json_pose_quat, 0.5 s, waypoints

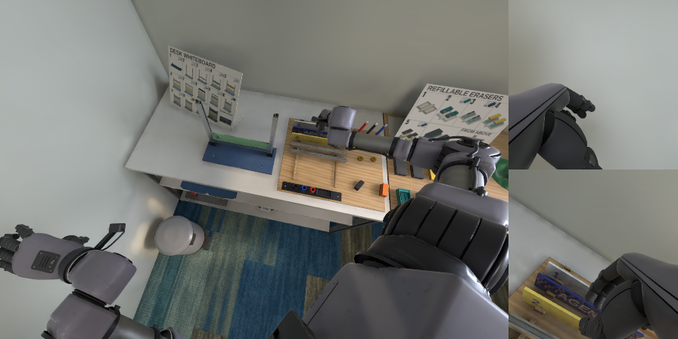R 365 -616 156, 4 7 -100, 52 -86 -4, 21, tips 15 29 124, 22 65 125, 5 65 125, -11 40 66, -27 38 59. L 560 273 397, 65 28 -71, -56 -45 -69, 96, tips 15 12 123, 26 -105 124, 5 -106 125, -16 -106 122, -40 -102 103. Base. Camera 202 -42 869, 29 -28 -91, -70 -71 0
{"right": {"position": [0.365, -0.616, 0.156], "rotation": [0.027, -0.963, -0.267, -0.027], "gripper": 0.021, "thumb": [0.015, 0.029, 0.124], "index": [0.022, 0.065, 0.125], "middle": [0.005, 0.065, 0.125], "ring": [-0.011, 0.040, 0.066], "little": [-0.027, 0.038, 0.059]}, "left": {"position": [0.560, 0.273, 0.397], "rotation": [0.298, -0.817, 0.432, -0.237], "gripper": 0.096, "thumb": [0.015, 0.012, 0.123], "index": [0.026, -0.105, 0.124], "middle": [0.005, -0.106, 0.125], "ring": [-0.016, -0.106, 0.122], "little": [-0.040, -0.102, 0.103]}, "base": [0.000, 0.000, 0.000]}

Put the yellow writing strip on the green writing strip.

{"right": {"position": [0.347, -0.652, 0.077], "rotation": [-0.014, -0.952, -0.307, -0.005]}, "left": {"rotation": [0.299, -0.817, 0.432, -0.237]}}
